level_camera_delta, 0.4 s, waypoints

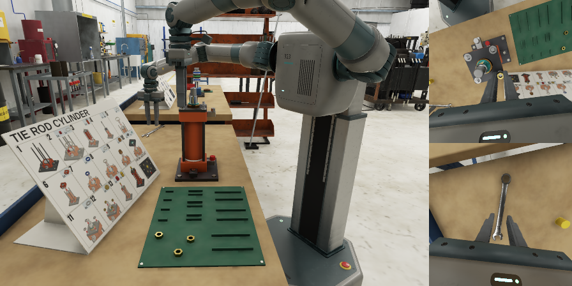R -318 385 1418, 0 100 0, 96 0 -30, 34. L -104 177 908, 0 100 -1, -10 -1 -99, 16. Base. Camera 430, 0 33 94, 100 -1 0

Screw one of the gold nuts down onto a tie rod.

R500500500500499500500 L500502500500634499484 B500500500
